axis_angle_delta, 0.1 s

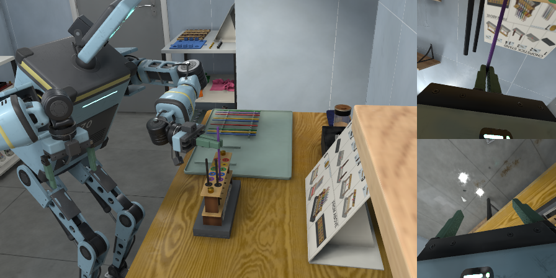R 379 -330 233, 0 0 -100, 25 97 0, 110. L 679 -52 264, 100 0 0, 0 100 0, 6. Base. Camera 1217 -954 804, -48 76 -45, 86 51 -5

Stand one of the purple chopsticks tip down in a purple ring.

right position: 0.0 0.0 0.0
left position: 0.0 0.0 -2.4; rotation: -0.10 -0.13 -0.99 0.1; gripper: 0.0
